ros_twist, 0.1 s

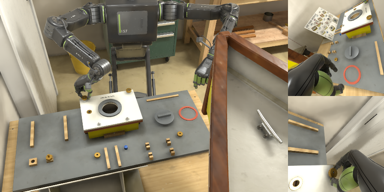R 478 -260 131, 0 0 -100, -41 -91 0, 9, tips 14 30 124, 16 63 125, 7 45 63, -10 43 56, -22 42 51. L 497 296 191, 1 0 -100, -68 73 -1, 22, tips 15 -21 124, 15 -73 125, 7 -43 74, -10 -40 66, -21 -39 60. Base. Camera 1475 -74 1095, -71 7 -70, 10 100 1

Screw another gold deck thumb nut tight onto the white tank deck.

right_twist: {linear: {x: 0.004, y: 0.000, z: 0.000}, angular: {x: -0.04, y: 0.00, z: 0.26}}
right_gripper: {position: 0.000}
right_thumb: {thumb_x: -0.021, thumb_y: -0.039, thumb_z: 0.016}
right_index: {index_x: -0.011, index_y: 0.040, index_z: 0.014}
right_middle: {middle_x: 0.000, middle_y: 0.000, middle_z: 0.000}
right_ring: {ring_x: 0.000, ring_y: 0.000, ring_z: 0.000}
right_little: {little_x: 0.000, little_y: 0.000, little_z: 0.000}
left_twist: {linear: {x: 0.000, y: 0.000, z: 0.000}, angular: {x: 0.00, y: 0.00, z: 0.00}}
left_gripper: {position: 0.022}
left_thumb: {thumb_x: 0.000, thumb_y: 0.000, thumb_z: 0.000}
left_index: {index_x: 0.000, index_y: 0.000, index_z: 0.000}
left_middle: {middle_x: 0.000, middle_y: 0.000, middle_z: 0.000}
left_ring: {ring_x: 0.000, ring_y: 0.000, ring_z: 0.000}
left_little: {little_x: 0.000, little_y: 0.000, little_z: 0.000}
cmd_vel: {linear: {x: 0.000, y: 0.000}, angular: {z: 0.00}}
